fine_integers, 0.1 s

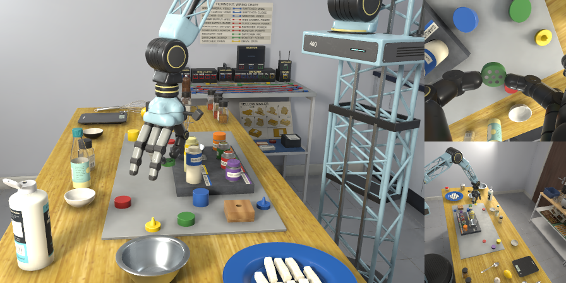R 799 113 1046, 1 1 -100, 85 53 1, 30, tips 0 -30 158, 30 102 173, 0 23 160, -30 102 173. Base. Camera 1219 1116 1455, -46 -83 -31, -88 48 2
79912,11304,104591,15249,27379,173,3008,0,-3018,15841,3034,10241,17250,0,2320,16047,-3034,10221,17273,0,0,0

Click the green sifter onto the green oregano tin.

75082,8008,106673,11968,29085,65,1566,0,-2641,15711,3034,10341,17250,0,1823,15834,-3034,10367,17171,11,-1,1
